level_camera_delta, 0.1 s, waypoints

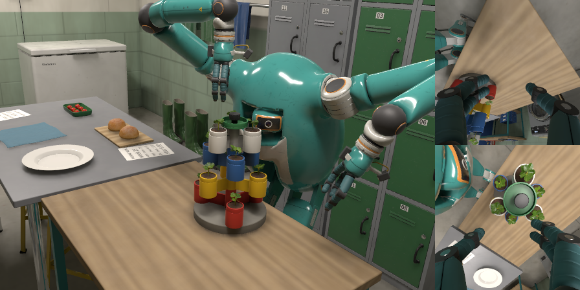R 24 285 1208, 0 100 0, -18 0 -98, 78, tips 0 -48 146, 12 47 148, -12 47 147. L 296 475 927, -42 90 11, -25 0 -97, 61, tips 0 40 146, 12 -39 147, -12 -39 147. Base. Camera 675, 1 35 94, 100 -3 0

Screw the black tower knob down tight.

R443487567501500500511t500495500i500506500m500507500 L500499500499501500501t500501500i500501500m500499500 B500500500
